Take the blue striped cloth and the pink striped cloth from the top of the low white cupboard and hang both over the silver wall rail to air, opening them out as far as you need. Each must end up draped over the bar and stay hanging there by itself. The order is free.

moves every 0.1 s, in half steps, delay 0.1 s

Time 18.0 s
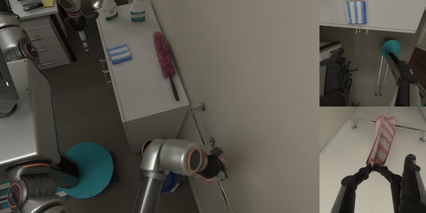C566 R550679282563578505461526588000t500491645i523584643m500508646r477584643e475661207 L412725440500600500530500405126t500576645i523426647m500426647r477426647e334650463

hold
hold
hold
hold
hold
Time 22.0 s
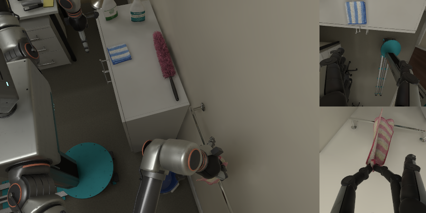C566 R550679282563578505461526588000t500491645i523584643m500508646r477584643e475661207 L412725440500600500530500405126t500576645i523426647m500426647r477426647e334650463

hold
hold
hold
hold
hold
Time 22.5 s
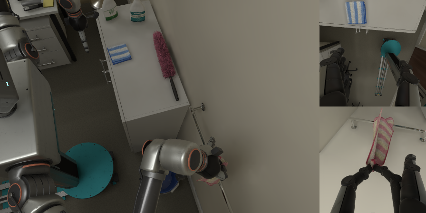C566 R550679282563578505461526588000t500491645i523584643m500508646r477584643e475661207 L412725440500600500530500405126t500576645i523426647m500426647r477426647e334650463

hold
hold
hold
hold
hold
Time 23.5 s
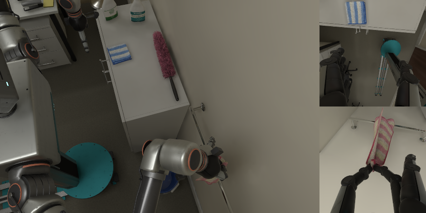C566 R550679282563578505461526588000t500491645i523584643m500508646r477584643e475661207 L412725440500600500530500405126t500576645i523426647m500426647r477426647e334650463

hold
hold
hold
hold
hold
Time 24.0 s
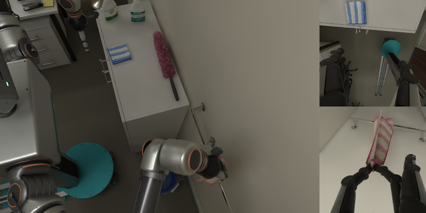C566 R550679282563578505461526588000t500491645i523584643m500508646r477584643e475661207 L412725440500600500530500405126t500576645i523426647m500426647r477426647e334650463

R527500508501500496500
R555500518504498493500
R580502526504498491500
R596504529503498488500
R600508530503498486500e532504548
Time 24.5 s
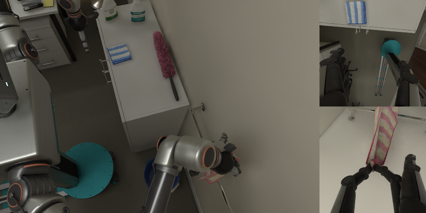C566 R561679286566575507461526588000t500491645i523584643m500508646r477584643e479662212 L412725440500600500530500405126t500576645i523426647m500426647r477426647e334650463

R594518529503498486500
R566548519
R535582508
R516600501
R504606499e505544487
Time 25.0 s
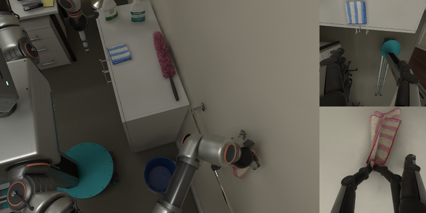C566 R581692293571570509462527588000t500491645i523584643m500508646r477584643e487667222 L412725440500600500530500405126t500576645i523426647m500426647r477426647e334649463

R500606500502500500500e501538486
R500606500
R500606500500500502500
R500606500
R500606500500500502500
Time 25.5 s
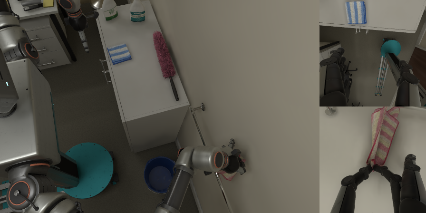C566 R582722293570570509462527588000t500491645i523584643m500508646r477584643e488680219 L412725440500600500530500405126t500576645i523426647m500426647r477426647e334650463

R498604500
R489602495500500502500e500542498
R475596492e498536489
R448578485499500504500
R424560475
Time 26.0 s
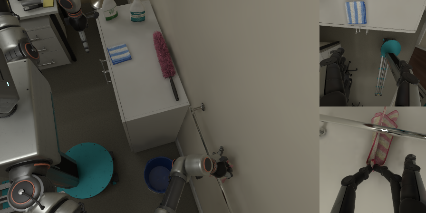C566 R578750291569572508461527588000t500491645i523584643m500508646r477584643e489692219 L412725440500600500530500405126t500576645i523426647m500426647r477426647e334650463

R416552473499500504500
R422558475499502506500
R446568484499502506500
R471578494e496526499
R490584498497500503500
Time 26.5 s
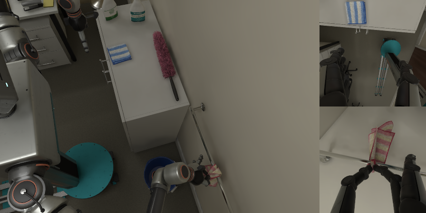C566 R559767285566575507461526589000t500491645i523584643m500508646r477584643e482700208 L412725440500600500530500405126t500576645i523426647m500426647r477426647e334650463

R500586500497500503500
R504588501499500504500
R504584499
R504584501500500502500
R503582503500500502500
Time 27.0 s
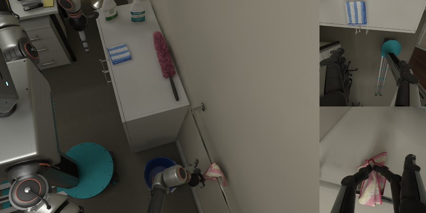C566 R559791285564577506461526588000t500491645i523584643m500508646r477584643e484710213 L412725440500600500530500405126t500576645i523426647m500426647r477426647e334649463

R504568501
R502548500500500502500e504520517
R500526500e506504511
Re502500502
hold
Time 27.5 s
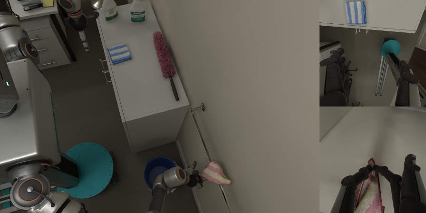C566 R560805286563578505461526588000t500491645i523584643m500508646r477584643e485717219 L412725440500600500530500405126t500576645i523426647m500426647r477426647e334650463

hold
hold
hold
hold
hold
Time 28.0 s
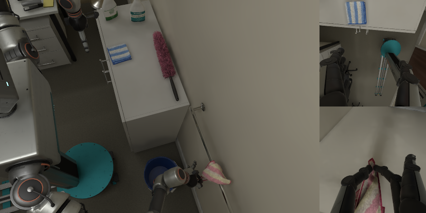C566 R559804285563578505461526588000t500491645i523584643m500508646r477584643e485718219 L412725440500600500530500405126t500576645i523426647m500426647r477426647e334650463

hold
hold
hold
hold
hold
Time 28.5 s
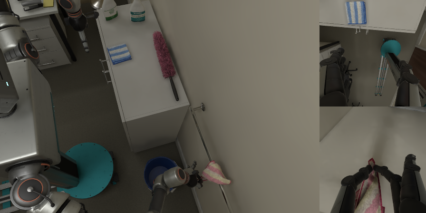C566 R559804285563578505461526588000t500491645i523584643m500508646r477584643e485717219 L412725440500600500530500405126t500576645i523426647m500426647r477426647e334650463

hold
hold
hold
hold
hold
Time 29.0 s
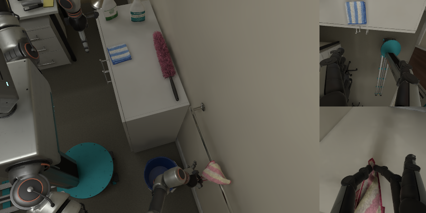C566 R559804285563578505461526588000t500491645i523584643m500508646r477584643e485717219 L412725440500600500530500405126t500576645i523426647m500426647r477426647e334650463

hold
hold
hold
Rt500520489m500472484
Rt500506495i500510493m500489494r500510493
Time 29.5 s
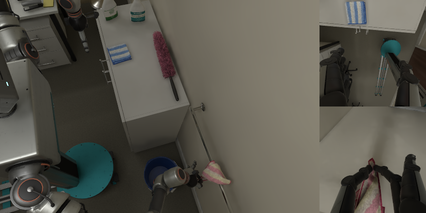C566 R559804285563578505461526588000t500491645i523584643m500508646r477584643e485717219 L412725440500600500530500405126t500576645i523426647m500426647r477426647e334650463

Rt500494499i500516488m500505500r500516488
Rt500491499i500515489m500508500r500515489
Rt500491500m500509501
Ri500506495r500506495
Rt500497500i500504497m500502500r500504497
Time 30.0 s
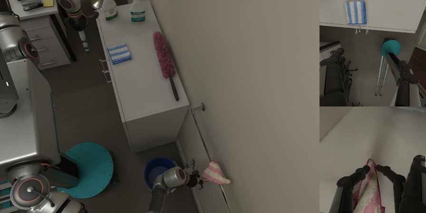C566 R559804285563578505461526588014t500484645i523597634m500515646r477597634e485717219 L412725440500600500530500405126t500576645i523426647m500426647r477426647e334650463

Ri500504496r500504496
Rm500499500
Rt500501500i500504496r500504496
hold
hold
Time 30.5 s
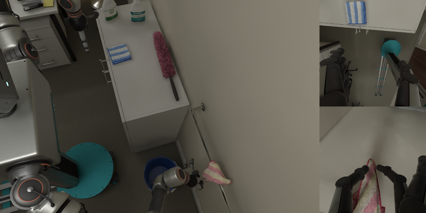C566 R559804285563578505461526588016t500482645i523601630m500516646r477601630e485717219 L412725440500600500530500405126t500576645i523426647m500426647r477426647e334650463

hold
hold
hold
Li500499500r500499500
Li500494497r500494497
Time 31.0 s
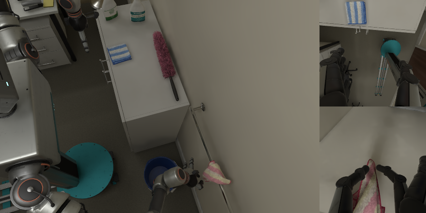C566 R559804285563578505461526588016t500483645i523602629m500516646r477602629e485717219 L412725440500600500530500405126t500576645i523426647m500426647r477426647e334650463

Li500484492r500484492
Li500480489r500480489
Li500482489r500482489
Li500487491r500487491
Li500490492r500490492
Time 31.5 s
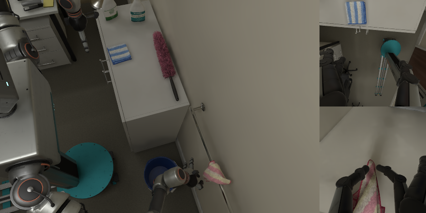C566 R559804285563578505461526588016t500483645i523602629m500516646r477602629e485717219 L412725440500600500530500405126t500576645i523406636m500426647r477406636e334650463

hold
hold
hold
hold
R496498499t500499500m500501500 L502504502m500501500
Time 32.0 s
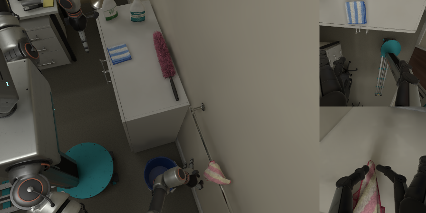C566 R559804285563578505461526588016t500483645i523602629m500516646r477602629e485717219 L412725440500600500530500405126t500576645i523398629m500426647r477398629e334650463

R471494492499500504500t500493500m500507500 L506520510500492500500t500494500m500506500
R445490482498502508500t500488500m500512500 L512542519500484500500t500488500m500512500
R422490473495502511500t500483500m500517500 L520566529500476500500m500512500
R408492463494504517500t500482500m500517500 L528584539500470500500t500490499m500511499
R405498457493504521500e473476453 L531594544500466500500t500492500m500511500
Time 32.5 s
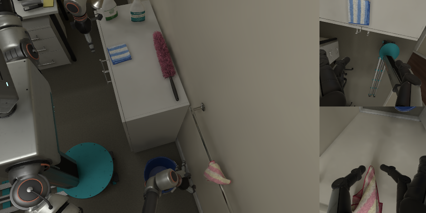C566 R545802281557582503460525588040t500471645i523602629m500528647r477602629e481715212 L416736445500600499543500410109t500565645i523397629m500438647r477397629e338653466

R412506454493504521500e475476458 L531596544502464498500t500493500m500511500
R427508457494504517500 L531596544502466498500t500494500m500512500
R448508468495502513500 L532594542502466498500t500494500m500512500e537574529
R471504483498502510500 L530592541502466498500t500493499m500512500e532574523
R491502494 L528590541502468500500t500492499m500512500e539548517
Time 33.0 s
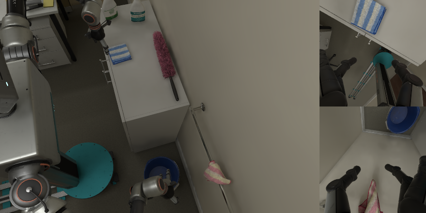C566 R527804270545589498459523588059t500461645i523602629m500537646r477602629e475711201 L423760456500600499568500426086t500557646i523397629m500453647r477397629e349670475

L530592541502468500500t500491500m500512500e565508510
L532594542502466498500t500491500m500512500e583492506
L532590540500466498500t500490500m500512500
L531582537500470498500t500491500m500512500
L522562529501478496500t500491500m500505500
